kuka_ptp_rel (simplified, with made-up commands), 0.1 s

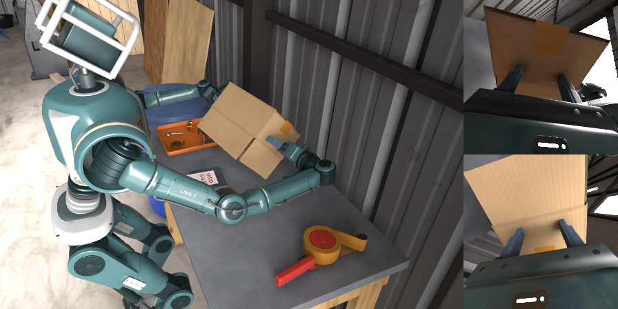R joints 53 16 -16 48 111 -103 -34, 552 -113 988, -23 97 -5, -66 -11 74, 70. L joints 33 45 -27 86 135 -69 -31, 505 175 994, 13 -99 -5, -67 -12 73, 70. Torso joints 366. Base. Camera 41 -947 1609, 32 76 -56, 92 -39 -1

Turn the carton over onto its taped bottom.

R: PTP_REL {A1 -0.44, A2 0.07, A3 0.06, A4 0.14, A5 0.43, A6 0.31, A7 3.80}
R: GRIP(69.8)
L: PTP_REL {A1 0.01, A2 0.06, A3 -0.50, A4 -0.24, A5 0.75, A6 0.18, A7 3.30}
